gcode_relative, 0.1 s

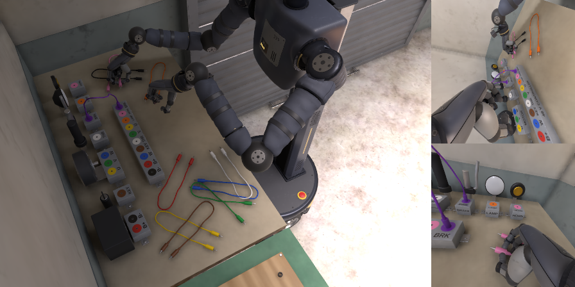R 598 -375 18, 13 42 -90, 95 -31 0, 2, tips 18 34 106, 19 56 108, 7 45 64, -10 42 57, -22 42 52. L 541 -23 211, 54 17 -82, -29 96 0, 15, tips 17 -26 107, 18 -68 108, 6 -43 74, -10 -40 66, -21 -39 60. Base. Camera 736 825 1214, -25 -51 -82, -90 44 0

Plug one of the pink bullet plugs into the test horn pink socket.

T1 G91 G1 X-0.8 Y1.5 Z19.5 A0.0 B0.0 C1.4 S0.0
T2 G91 G1 X-3.2 Y0.7 Z-2.3 A-0.2 B0.7 C0.0 S15.4
